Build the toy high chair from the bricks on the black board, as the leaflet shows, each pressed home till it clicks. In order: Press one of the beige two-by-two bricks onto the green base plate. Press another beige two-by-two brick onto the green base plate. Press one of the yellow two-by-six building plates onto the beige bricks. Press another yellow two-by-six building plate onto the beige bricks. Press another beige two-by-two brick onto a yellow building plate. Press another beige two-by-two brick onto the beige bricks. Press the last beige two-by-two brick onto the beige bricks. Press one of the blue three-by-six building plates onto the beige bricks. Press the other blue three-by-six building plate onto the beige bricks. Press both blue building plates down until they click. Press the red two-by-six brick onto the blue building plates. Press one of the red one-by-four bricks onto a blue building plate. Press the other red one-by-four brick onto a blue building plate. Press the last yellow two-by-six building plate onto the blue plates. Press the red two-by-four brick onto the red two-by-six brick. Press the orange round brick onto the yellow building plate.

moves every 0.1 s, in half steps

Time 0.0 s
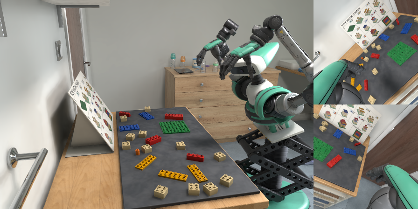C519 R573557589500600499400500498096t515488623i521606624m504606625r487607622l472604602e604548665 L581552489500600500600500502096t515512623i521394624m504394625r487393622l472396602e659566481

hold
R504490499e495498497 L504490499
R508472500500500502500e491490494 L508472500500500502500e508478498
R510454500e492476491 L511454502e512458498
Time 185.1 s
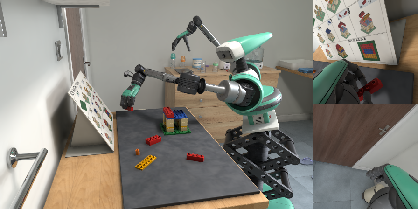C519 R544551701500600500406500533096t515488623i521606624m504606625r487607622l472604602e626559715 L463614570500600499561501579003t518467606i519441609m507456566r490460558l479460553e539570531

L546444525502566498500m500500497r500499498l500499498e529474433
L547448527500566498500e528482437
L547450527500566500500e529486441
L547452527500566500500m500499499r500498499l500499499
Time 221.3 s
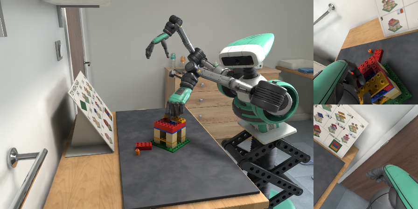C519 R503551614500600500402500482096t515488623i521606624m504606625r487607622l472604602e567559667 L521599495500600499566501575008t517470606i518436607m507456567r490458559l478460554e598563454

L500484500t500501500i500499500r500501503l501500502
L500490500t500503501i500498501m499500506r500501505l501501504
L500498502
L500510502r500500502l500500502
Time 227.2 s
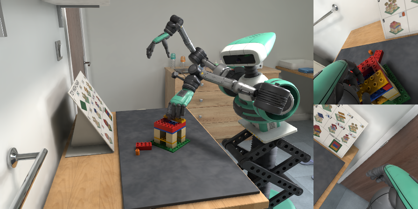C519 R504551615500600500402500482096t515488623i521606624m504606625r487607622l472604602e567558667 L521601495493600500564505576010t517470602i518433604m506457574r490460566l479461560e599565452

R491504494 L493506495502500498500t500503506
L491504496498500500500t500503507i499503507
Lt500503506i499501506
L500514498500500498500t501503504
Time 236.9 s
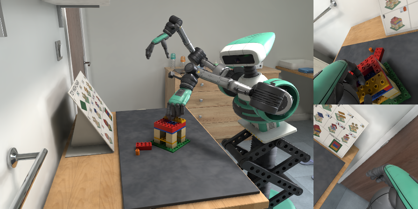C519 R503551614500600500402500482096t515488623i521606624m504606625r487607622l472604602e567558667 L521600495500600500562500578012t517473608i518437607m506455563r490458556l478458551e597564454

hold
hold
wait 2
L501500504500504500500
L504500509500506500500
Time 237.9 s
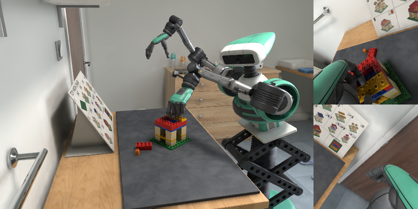C519 R503551614500600500402500482096t515488623i521606624m504606625r487607622l472604602e567558667 L523600500500600499572500570012t517473608i518437607m506455563r490457556l478458551e597564454

L515500542502528500500
L516500546502530500500
L516500548500530500500
L516500550500530500500e500494502
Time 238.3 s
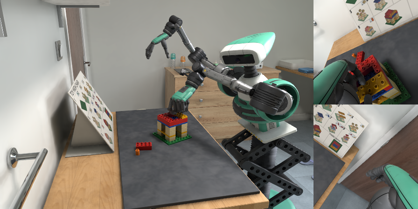C519 R503551614500600500402500482096t515488623i521606624m504606625r487607622l472604602e568558667 L526600509500600499584500554012t517473608i518437607m506455563r490457556l478458551e597565454

L516500550500532500500
L516500548500532500500
L514500546502530500500
L513500542502528498500
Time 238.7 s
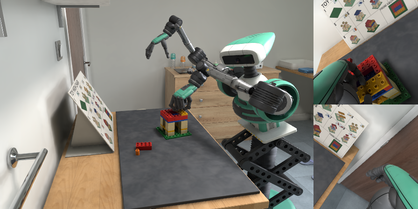C519 R503551614500600500402500482096t515488623i521606624m504606625r487607622l472604602e567558667 L529600519500600500594500534012t517473608i518437607m506455563r490457556l478458551e597564454

L512500536500526498500
L510500531500522500500
L507500525502516500500
L506500517502512500500
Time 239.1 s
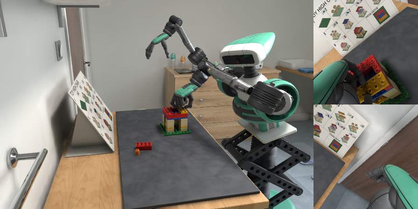C519 R503551614500600500402500482096t515488623i521606624m504606625r487607622l472604602e567558667 L531600524500600500598500522012t517473608i518437607m506455563r490457556l478458551e596564455

L502500510
hold
L500500502
hold
Lt501489494i502509496
Lt500496498i500503499
Lt500501500i500499500
Lt500502500
Lt500503500i500498500
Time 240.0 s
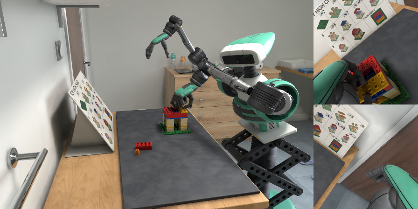C519 R503551614500600500402500482096t515488623i521606624m504606625r487607622l472604602e567559667 L531600525500600500598500519013t517473608i518436607m506455563r490457556l478458551e595565455

Lt500503500i500497500
hold
Li500497500
L500498500i499498500
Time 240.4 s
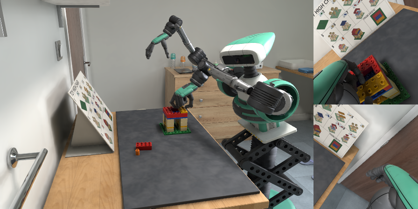C519 R503551614500600500402500482096t515488623i521606624m504606625r487607622l472604602e567559667 L531601526500600500598500519017t517476608i518433607m506455563r490457556l478458551e595565455

L500492500i499499501
L500484500m500500501
L500480500t500499499m500501505r500502504l500501504
L499478496500498500500m500500506r500501503l500501503e503484505
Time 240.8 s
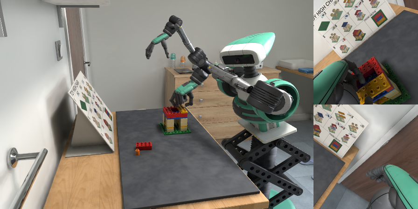C519 R503551614500600500402500482096t515488623i521606624m504606625r487607622l472604602e567558667 L531598526500600500598500519017t517476608i517432608m506456566r490458558l478459553e595564455

L483474479500484500500t500498499m500500506r500502507l501502506
L465474458500466500500m500500505
L446490436500446500500t500499499m500501505r500501505l500500503
L433508422498434500500l500500502
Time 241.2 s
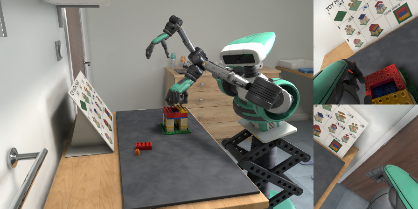C519 R503551614500600500402500482096t515488623i521606624m504606625r487607622l472604602e568558667 L523594516500600501589500545015t517474607i517432608m506456573r490460565l478460558e594561457

L429522415498428500500r500500502
L429528413498428500500e465502530
L428530411498428500500e462502534
L426534411498426500500e457508540
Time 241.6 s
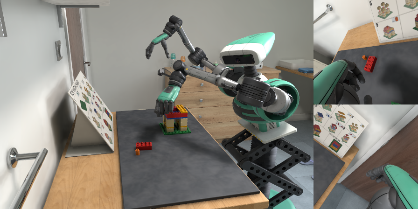C519 R503551614500600500402500482096t515488623i521606624m504606625r487607622l472604602e567559667 L510599500501600500561499579015t517474606i517432608m506456574r490460566l479461559e588562463

L427538413498426502500e451514547
L427544413498428502500
L430550417498432500500
L435554424498436500500
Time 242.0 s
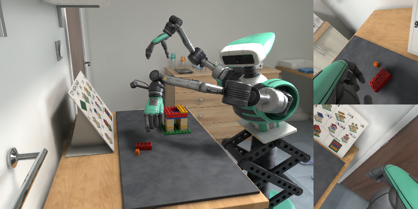C519 R503551614500600500402500482096t515488623i521606624m504606625r487607622l472604602e567559667 L494609481501600501510499600015t517474606i517432608m506456574r490460566l479461559e577566474

L456554446498454502500
L477548470498474502500
L491530488498490502500
hold
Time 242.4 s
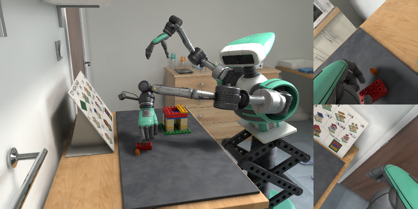C519 R503551614500600500402500482096t515488623i521606624m504606625r487607622l472604602e567559667 L489617476501600500492500600015t517474606i517432608m506456574r490460566l479461559e570573482

hold
hold
L502506502t500499500i500501500
L503514504t500496499i501504499r500500499
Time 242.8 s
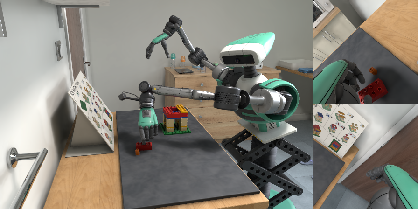C519 R503551614500600500402500482096t515488623i521606624m504606625r487607622l472604602e567559667 L489617476500600500493500600015t517474606i517432608m506456574r490460566l479461559e570573482

L502518502t500498500i500502500r499500500
L500516502t500497499i500503499r500500499
L500512500t501494498i501506497m500500497r500500497l500500498
L500508502t500500501i500499500m500500501r500500501l500500501
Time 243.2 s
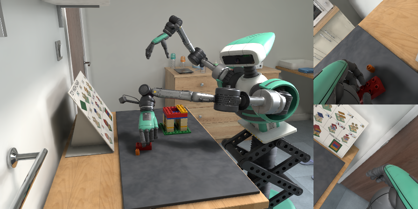C519 R503551614500600500402500482096t515488623i521606624m504606625r487607622l472604602e567559667 L489621476500600500493500600008t518469605i518437606m506456572r490460564l478461558e570574481

L502504500t500502501
Lt500503502m500500502r500500502
Ll501500500
L500500500t500501500i500499501
Lt500498500i500502501
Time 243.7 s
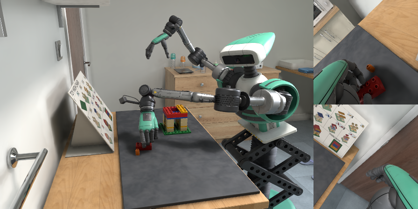C519 R503551614500600500402500482096t515488623i521606624m504606625r487607622l472604602e567559667 L489621476500600500493500600011t517472606i518434607m506456574r490460566l479461560e571575481

Lt500495500i500504501
hold
Lt500499500i500505500
Lt501498498i501504498m500500499r500500499l500500499
Lt501493496i502508496m500500497r500500497l500500497
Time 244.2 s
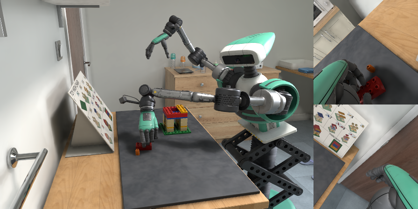C519 R503551614500600500402500482096t515488623i521606624m504606625r487607622l472604602e567559667 L489621476500600500493500600008t517470607i518437608m506456574r490460566l479461559e571575481

L500500502t501488494i502510494
L501490504500502500500t501489495m500500497r500500497l501500497
L504478507500506500500t501490496i501510496m500500497r500500497e505482497
L513460522500518500500t501493498i501506498m500500497r500500497l501499498
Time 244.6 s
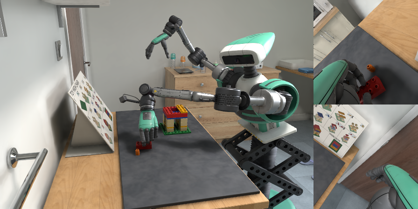C519 R502551614500600500402500482096t515488623i521606624m504606625r487607622l472604602e567558667 L489620477500600500494500600007t518469607i518438607m507456570r490460562l479461556e571573481

L524448538500534500500t500495498i501505498m500500497r500500497l500500498
L534442556500552500500m500500497r500500497l500500498
L539440570500562500500m500500497l500500498
L543442577502568500500t501493497i501506497m500500497r500499498l500499498e544464454
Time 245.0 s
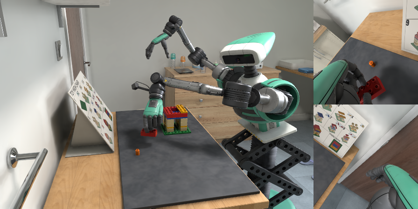C519 R503551614500600500402500482096t515488623i521606624m504606625r487607622l472604602e568558667 L495609487500600499527501596007t517469607i518438608m507456566r490460559l479460553e578567472

L545444577502570500500t501492496i502507496m500500497
L545448577502568500500t501491496i502508496m500499498r500499498l500499499
L544452575500568500500t501490495i502510495r499499499l500499499
L542456575502568498500t501488494i501511494m500499499
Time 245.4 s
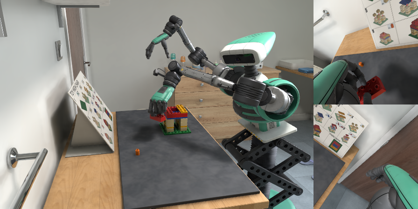C519 R503551614500600500402500482096t515488623i521606624m504606625r487607622l472604602e568558668 L503599501499600500564501577008t518469607i519438608m507456563r490459557l478459552e586562465

L542460575502570498500r500498499l500499499e527488480
L543466577502568500500t501487494i502512494
L542478573502566500500
L531498553502548500500
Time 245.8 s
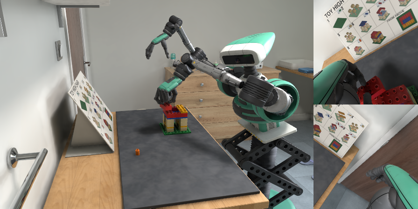C519 R503551614500600500402500482096t515488623i521606624m504606625r487607622l472604602e567558667 L513591518500600500595500533008t518469607i518438608m507455563r490457556l478458551e590561461

L519520531502530500500
L507520513
Lt501490495i502509496
Lt500494497i501506498
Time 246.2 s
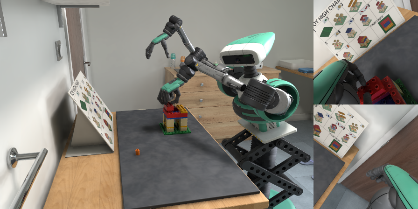C519 R503551614500600500402500482096t515488623i521606624m504606625r487607622l472604602e567558667 L515594522500600500598500520008t518469607i518438608m507455563r490457556l478458551e591563459

L500498500500500500500i501506497
L500500500500502500500
L500502502500504500500
L500506502500506500500
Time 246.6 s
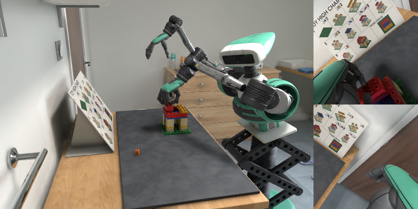C519 R503551614500600500402500482096t515488623i521606624m504606625r487607622l472604602e567558667 L515594522500600500598500518008t517469607i518438608m507455563r490457556l478458551e591563459

L500506502
L500506500
L500504500
L500506500500500498500
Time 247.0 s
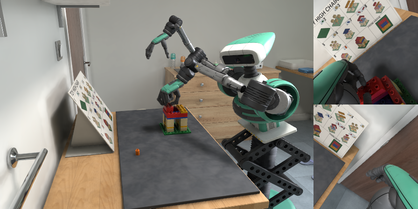C519 R503551614500600500402500482096t515488623i521606624m504606625r487607622l472604602e567558667 L515596522500600500599500516008t517469607i518438608m507455563r490457556l478458551e591564459

L500514500501500496500
L500522500502500491500
L500528500502500489500t500492497i501507497
L500534500t500492497i501509497e496502503
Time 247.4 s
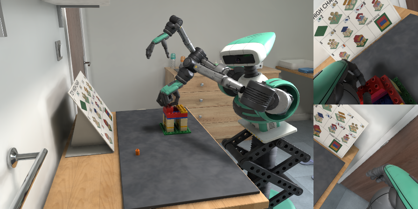C519 R503551614500600500402500482096t515488623i521606624m504606625r487607622l472604602e568558667 L515597522503600502599496516008t518469606i518437607m507455563r490457556l478458551e590564459

L502540500497500507500t501491497i502510497
L504544501495500517500t501489496i502511497
L502544500496500503500t501488495i502512496
L496544499501500484500t501488496
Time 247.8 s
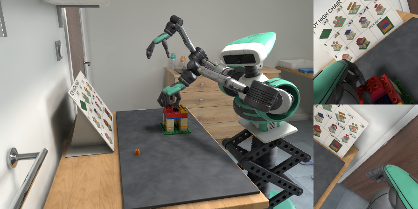C519 R504551614500600500402500482096t515488623i521606624m504606625r487607622l472604602e567558667 L515598522495600500598505517008t517468604i518436606m507455563r490457556l478458551e592564458

L496542499501500485500i502514496
L498538500500502498500
L500520500
L498502500499500494500
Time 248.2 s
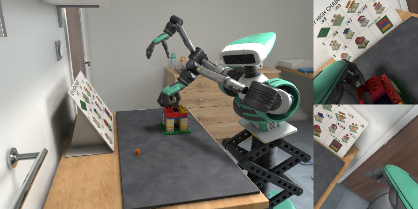C519 R503551614500600500402500482096t515488623i521606624m504606625r487607622l472604602e567559667 L515598522497600501599503517008t517468605i518436606m507455563r490457556l478458551e591565458

L498500500498500492500
hold
hold
hold
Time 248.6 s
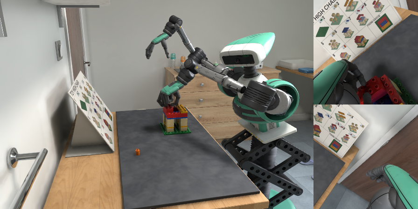C519 R503551614500600500402500482096t515488623i521606624m504606625r487607622l472604602e567559667 L515597522500600501599500517008t517469607i518438608m507455563r490457556l478458551e591564459

L500500502t501490496i502509496
L500498500t500497499i500503499
L500492500t500501500i500499500
L500486500t500502500
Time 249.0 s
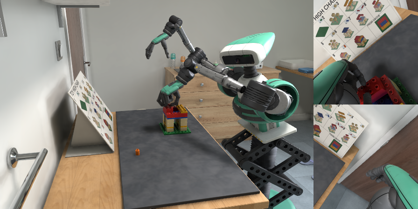C519 R503551614500600500402500482096t515488623i521606624m504606625r487607622l472604602e567558667 L515597522501600501599499517008t517469607i518438608m507455563r490457556l478458551e591564459

L500478502t500503500i500498500
L500478498t500502500i500497500m500501502r500501501l500501501
L490478480m500501505r500503503
L479482457500502500500m500500506r500502506l501502505e514498489
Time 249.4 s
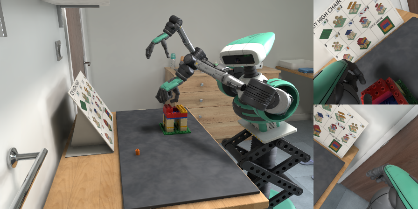C519 R503551614500600500402500482096t515488623i521606624m504606625r487607622l472604602e567558667 L514592520501600501599499516011t517472607i518434608m507456566r490459558l478459552e591563459

L462502426500506500500m500500506r500500505l501501503e518512480
L452522406500506502500m500500506r500500503l501501506e521524473
L445542395500506500500m500501505r500500502
L443542395498506502500r500500502l500501504
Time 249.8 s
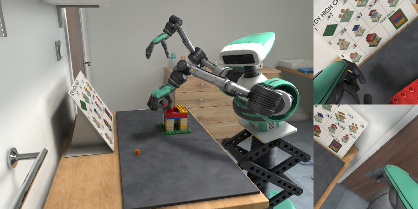C519 R503551614500600500402500482096t515488623i521606624m504606625r487607622l472604602e568558667 L504597501501600501599499512011t517472607i518434608m507456573r491460563l479461558e595567455

L445548395498506500500r500500502
L446546397498506502500r500500502
L446548399500506502500
L448550398500506502500r500500502e492520500
